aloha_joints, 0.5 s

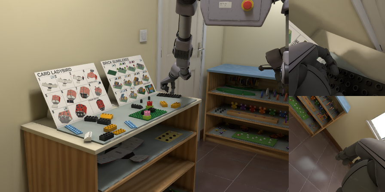R joints -19 6 125 158 68 -166, 376 -259 971, 3 -32 -95, 96 -24 11, 96, tips 15 -12 123, 26 105 124, 5 106 125, -16 106 122, -40 102 103. L joints 25 9 35 -33 -42 74, 550 442 828, 0 0 -100, -57 -82 0, 18, tips 15 -23 108, 23 -70 110, 5 -43 74, -11 -40 66, -27 -38 60. Torso joints 635. Base. Camera -1496 -124 1361, 91 33 -25, 34 -94 1
[0.441, 0.150, 0.615, -0.569, -0.732, 1.293, 0.19, 0.015, -0.023, 0.108, 0.023, -0.070, 0.110, 0.005, -0.043, 0.074, -0.011, -0.040, 0.066, -0.027, -0.038, 0.060, -0.333, 0.098, 2.176, 2.754, 1.190, -2.898, 1.00, 0.015, -0.012, 0.123, 0.026, 0.105, 0.124, 0.005, 0.106, 0.125, -0.016, 0.106, 0.122, -0.040, 0.102, 0.103, 0.635, 0.000, 0.000, 0.000]

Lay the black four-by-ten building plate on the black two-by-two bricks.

[0.481, 0.149, 0.488, -0.631, -0.659, 1.368, 0.12, 0.016, -0.028, 0.107, 0.023, -0.063, 0.108, 0.005, -0.043, 0.073, -0.011, -0.040, 0.065, -0.027, -0.038, 0.059, -0.333, 0.098, 2.176, 2.755, 1.190, -2.897, 1.00, 0.015, -0.012, 0.123, 0.026, 0.105, 0.124, 0.005, 0.106, 0.125, -0.016, 0.106, 0.122, -0.040, 0.102, 0.103, 0.635, 0.000, 0.000, 0.000]
